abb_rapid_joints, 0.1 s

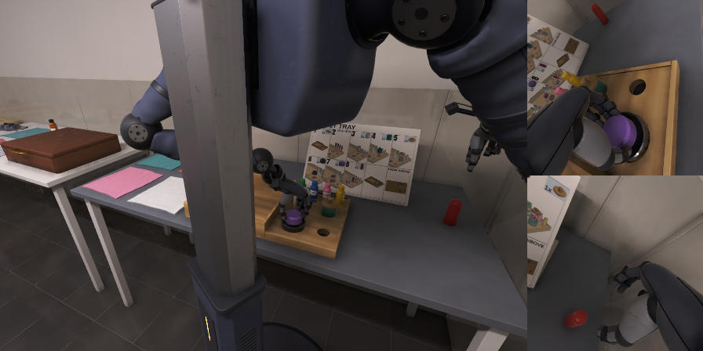R joints 39 27 -38 81 32 -64 17, 648 -188 226, 0 0 -100, 97 23 0, 60, tips 15 9 125, 24 84 126, 7 84 126, -10 40 66, -21 39 60. L joints -48 13 -21 122 -12 -37 5, 195 110 70, 0 2 -100, -92 39 0, 47, tips 16 -16 124, 21 -77 125, 4 -78 125, -12 -71 122, -28 -73 109. Torso joints 903. Base. Camera -282 -368 534, 54 72 -43, 80 -61 -2
T_ROB_R: MoveAbsJ [39.2,26.6,-37.8,81.1,32.1,-64.3,16.7], vmax, fine, tool0;
T_ROB_R: g_MoveTo 59.6;
T_ROB_R: Set_thumb [15.0,9.3,124.5];
T_ROB_R: Set_index [23.9,84.1,125.6];
T_ROB_R: Set_middle [6.7,83.7,125.7];
T_ROB_R: Set_ring [-9.6,40.4,66.0];
T_ROB_R: Set_little [-21.0,38.7,60.0];
T_ROB_L: MoveAbsJ [-47.9,12.8,-21.3,122.2,-11.8,-36.9,4.6], vmax, fine, tool0;
T_ROB_L: g_MoveTo 47.1;
T_ROB_L: Set_thumb [15.5,-15.6,124.1];
T_ROB_L: Set_index [21.3,-77.1,125.5];
T_ROB_L: Set_middle [4.1,-78.3,125.4];
T_ROB_L: Set_ring [-12.4,-71.2,121.9];
T_ROB_L: Set_little [-27.8,-73.1,109.2];
Set_torso [902.7];
Set_base [0.0,0.0,0.0];

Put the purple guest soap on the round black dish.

T_ROB_R: g_MoveTo 60.0;
T_ROB_R: Set_thumb [15.1,9.0,124.5];
T_ROB_R: Set_index [23.9,84.3,125.6];
T_ROB_R: Set_middle [6.7,83.9,125.7];
T_ROB_R: Set_ring [-9.7,40.4,65.6];
T_ROB_R: Set_little [-20.7,38.6,60.0];
T_ROB_L: MoveAbsJ [-47.6,12.8,-21.1,120.9,-11.7,-36.0,4.8], vmax, fine, tool0;
T_ROB_L: g_MoveTo 32.4;
T_ROB_L: Set_thumb [16.2,-31.5,121.5];
T_ROB_L: Set_index [20.2,-66.7,123.5];
T_ROB_L: Set_middle [4.1,-71.8,123.6];
T_ROB_L: Set_ring [-12.5,-71.1,121.9];
T_ROB_L: Set_little [-27.8,-72.9,109.2];
Set_base [0.1,0.0,0.0];
